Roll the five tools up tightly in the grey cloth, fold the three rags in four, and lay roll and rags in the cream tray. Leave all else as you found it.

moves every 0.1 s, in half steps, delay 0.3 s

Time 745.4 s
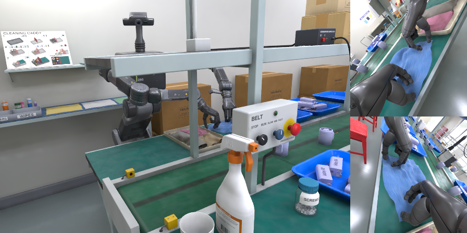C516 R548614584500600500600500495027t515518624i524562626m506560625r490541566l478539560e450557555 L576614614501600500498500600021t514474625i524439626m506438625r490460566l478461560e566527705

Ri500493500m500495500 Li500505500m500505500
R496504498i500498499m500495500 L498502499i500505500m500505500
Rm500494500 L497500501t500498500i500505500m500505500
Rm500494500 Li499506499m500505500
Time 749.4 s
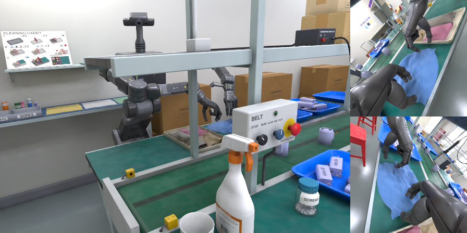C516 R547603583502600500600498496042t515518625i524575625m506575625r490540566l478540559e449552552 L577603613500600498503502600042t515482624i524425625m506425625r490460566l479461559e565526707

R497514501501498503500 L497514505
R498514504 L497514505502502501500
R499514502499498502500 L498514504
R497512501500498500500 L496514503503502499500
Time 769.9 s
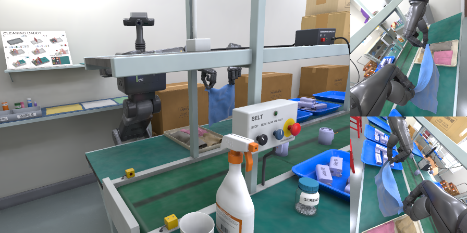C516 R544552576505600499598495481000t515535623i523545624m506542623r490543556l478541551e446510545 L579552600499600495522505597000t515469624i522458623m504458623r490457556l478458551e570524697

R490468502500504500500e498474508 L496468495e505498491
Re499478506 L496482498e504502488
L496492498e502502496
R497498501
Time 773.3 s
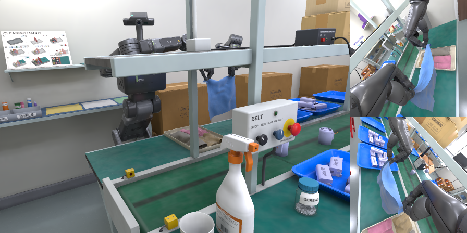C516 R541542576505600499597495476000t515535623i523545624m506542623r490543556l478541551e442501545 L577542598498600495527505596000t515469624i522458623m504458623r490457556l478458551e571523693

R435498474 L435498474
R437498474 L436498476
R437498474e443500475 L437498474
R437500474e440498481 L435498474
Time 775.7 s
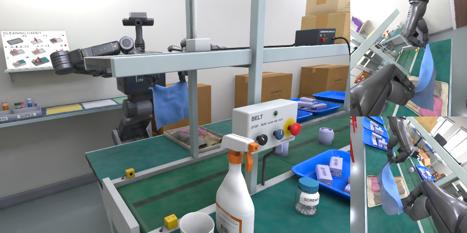C516 R468543543506600499597494476000t515535623i523545624m506542623r490543556l478541551e364513536 L504543565499600495527505596000t515469624i522457623m504458623r490457556l478458551e570515638

R438498475 L438498475
R438498475 L438500475
R438498475 L438498475
R438498475 L438498477
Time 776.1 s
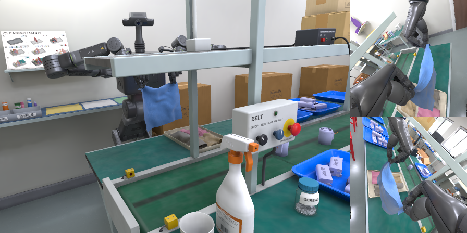C516 R455543537505600499597494476000t515535623i523545624m506542623r490543556l478541551e352517542 L491543559499600495527505596000t515469624i522457623m504458623r490457556l478458551e563512625

R440498476 L440498476
R440498476 L440500476e454482454
R442498477 L440500476e451484455
R441500479 L440500481
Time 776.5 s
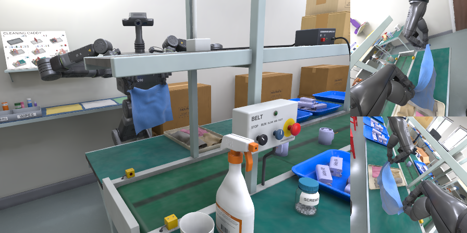C516 R443543532505600499597494476000t515535623i523545624m506542623r490543556l478541551e342520550 L478543554499600495527505596000t515469624i522457623m504458623r490457556l478458551e554510614

R441502483 L442502486
R445504492 L447504493
R453508503 L453508501
R459512510 L459512510
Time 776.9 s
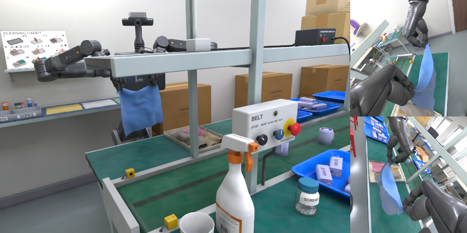C516 R430544527505600499597494476000t515535623i523545624m506542623r490543556l478541551e334522557 L466544549499600495527505596000t515469624i522457623m504458623r490457556l478458551e545508605

R462514517 L462514517
R464516522 L464516522
R465516525 L464516527
R467518526 L466518527
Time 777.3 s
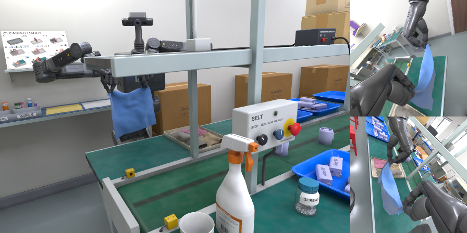C516 R421546527505600499597494476000t515535623i523545624m506542623r490543556l478541551e329523565 L457546548499600495527505596000t515469624i522457623m504458623r490457556l478458551e539508601

R467518526e476514546 L466518527
R468520527e478516547 L467520526e470496485
R469520525 L470522523e473498486
R473522522 L474524520
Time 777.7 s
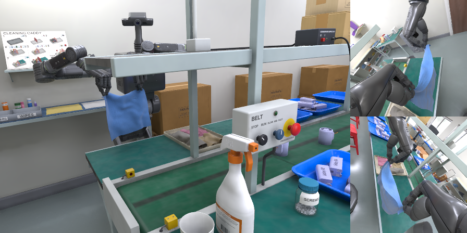C516 R413550531505600499597494476000t515535623i523545624m506542623r490543556l478541551e323525575 L449550553499600495527505596000t515469624i522457623m504458623r490457556l478458551e534509597

R477528518 L479528519
R485530512 L484530514e482502491
R488532510 L488532510e486500493
R494534508 L495536506e488506494
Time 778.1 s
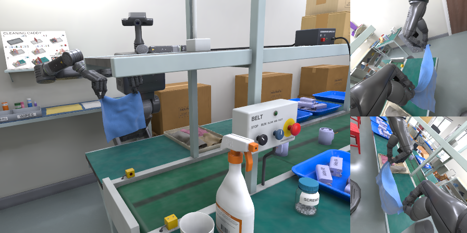C516 R407555536505600499597494476000t515535623i523545624m506542623r490543556l478541551e320527584 L443555557499600495527505596000t515469624i522457623m504458623r490457556l478458551e530510595

R497538505 L497538505
R499540502 L499540502
R502542501 L502542501
R502540501 L502542501
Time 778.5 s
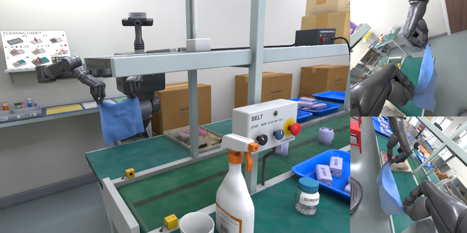C516 R405562537505600499597494476000t515535623i523545624m506542623r490543556l478541551e319527588 L441562559499600495527505596000t515469624i522457623m504458623r490457556l478458551e528511594

R502540501 L502540501e496540494
R502532501 L502532501e498544495
R502524501 L502524501e497540496
L502512501e496522498
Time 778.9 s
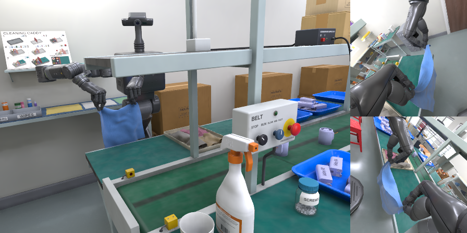C516 R404570537505600499597495476000t515535623i523545624m506542623r490543556l478541551e318527590 L440570559499600495527505596000t515469624i522457623m504458623r490457556l478458551e528517593

R502502501 Le496510498
hold
hold
hold
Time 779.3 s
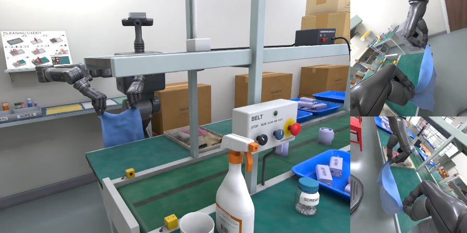C516 R404575537505600499597495476000t515535623i523545624m506542623r490543556l478541551e318526590 L440575559499600495528505596000t515469624i522457623m504458623r490457556l478458551e528523592

hold
L504498502
R506498501 L506498501
L506500501
R506498501
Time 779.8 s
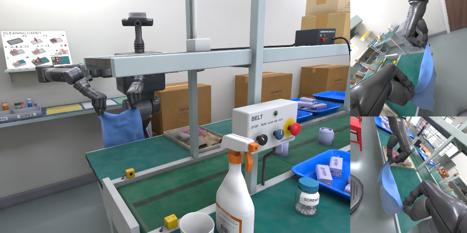C516 R404575537505600499597495476000t515535623i523545624m506542623r490543556l478541551e318527590 L440575559499600495527505596000t515469624i522457623m504458623r490457556l478458551e528523592

hold
hold
hold
hold
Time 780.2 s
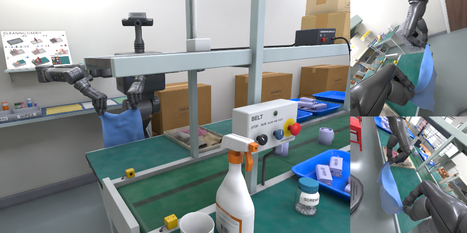C516 R405575537505600499597495476000t515535623i523545624m506542623r490543556l478541551e318526589 L441575559499600495527505596000t515469624i522457623m504458623r490457556l478458551e528523593

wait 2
R505502494 L505500494
R511504488 L511504488
R516508477 L516508477
R520510470 L520510470
R522510466 L522510466
R522510466 L524512467
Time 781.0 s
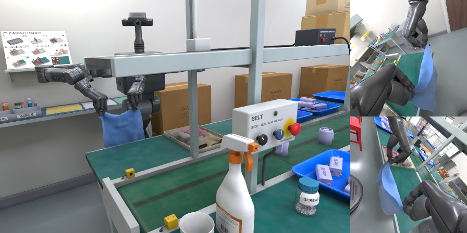C516 R407576535505600499597495476000t515535623i523545624m506542623r490543556l478541551e319526586 L442576557499600495527505596000t515469624i522457623m504458623r490457556l478458551e529524593

R522510466 L524512467
R521510468 L522512466
R521510468 L521510468e507502504
R522512466 L522512466e505500503
